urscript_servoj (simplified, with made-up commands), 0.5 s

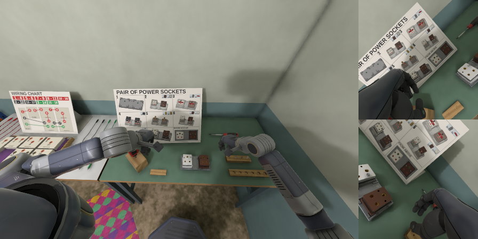R joints 59 44 -80 104 41 -71 5, 494 -171 118, -1 -3 -100, 89 46 -2, 18, tips 15 30 124, 24 63 126, 6 63 125, -10 40 66, -21 39 60. L joints 68 70 -88 137 44 -89 62, 383 190 223, 0 0 -100, -100 0 0, 4, tips 17 -33 107, 18 -61 108, 6 -43 74, -10 -40 66, -21 -39 60. Torso joints 628. Base. Camera 117 11 692, 70 12 -70, 17 -99 0
right: servoj([1.0381, 0.7697, -1.4026, 1.8111, 0.7123, -1.2331, 0.0952])
right: rq_move(207)
right: set_thumb([0.015, 0.030, 0.124])
right: set_index([0.024, 0.063, 0.126])
right: set_middle([0.006, 0.063, 0.125])
right: set_ring([-0.010, 0.040, 0.066])
right: set_little([-0.021, 0.039, 0.060])
left: servoj([1.1879, 1.2304, -1.5388, 2.3851, 0.7640, -1.5458, 1.0902])
left: rq_move(245)
left: set_thumb([0.017, -0.033, 0.107])
left: set_index([0.018, -0.061, 0.108])
left: set_middle([0.006, -0.043, 0.074])
left: set_ring([-0.010, -0.040, 0.066])
left: set_little([-0.021, -0.039, 0.060])
set_torso([0.628])
set_base([0.000, 0.000, 0.0000])

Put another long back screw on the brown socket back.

right: servoj([1.2075, 0.7745, -1.3979, 1.5969, 0.9191, -1.0835, -0.2535])
right: rq_move(206)
right: set_middle([0.006, 0.064, 0.125])
left: servoj([1.1910, 1.2290, -1.5422, 2.3842, 0.7616, -1.5427, 1.0882])
left: rq_move(244)
left: set_middle([0.006, -0.044, 0.074])
left: set_little([-0.021, -0.039, 0.059])
set_base([0.000, 0.000, -0.0002])
